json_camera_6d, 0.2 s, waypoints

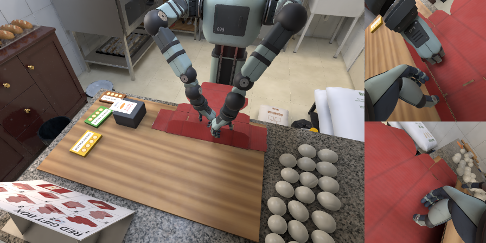R 111 -1 981, -17 55 82, 93 36 -4, 30, tips 13 18 105, 18 60 105, 3 60 105, -11 61 102. L 183 37 888, 47 54 70, 88 -28 -38, 42, tips 13 -11 104, 18 -64 105, 3 -67 105, -11 -68 102. Base. Camera 1514, -2 -67 -75
{"right": {"position": [0.111, -0.001, 0.981], "rotation": [0.317, -0.757, 0.571, 0.933, 0.357, -0.044], "gripper": 0.030, "thumb": [0.013, 0.018, 0.105], "index": [0.018, 0.060, 0.105], "middle": [0.003, 0.060, 0.105], "ring": [-0.011, 0.061, 0.102]}, "left": {"position": [0.183, 0.037, 0.888], "rotation": [0.010, -0.796, 0.605, 0.883, -0.277, -0.379], "gripper": 0.042, "thumb": [0.013, -0.011, 0.104], "index": [0.018, -0.064, 0.105], "middle": [0.003, -0.067, 0.105], "ring": [-0.011, -0.068, 0.102]}, "base": [0.000, 0.000, 0.000]}

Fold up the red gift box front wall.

{"right": {"position": [0.109, 0.003, 0.986], "rotation": [0.322, -0.759, 0.566, 0.929, 0.367, -0.036], "gripper": 0.039, "thumb": [0.013, 0.018, 0.105], "index": [0.019, 0.068, 0.106], "middle": [0.002, 0.070, 0.108], "ring": [-0.011, 0.061, 0.102]}, "left": {"position": [0.183, 0.036, 0.881], "rotation": [-0.079, -0.793, 0.604, 0.883, -0.337, -0.326], "gripper": 0.054, "thumb": [0.013, -0.005, 0.104], "index": [0.019, -0.075, 0.106], "middle": [0.003, -0.074, 0.105], "ring": [-0.011, -0.074, 0.102]}, "base": [0.000, 0.000, 0.000]}
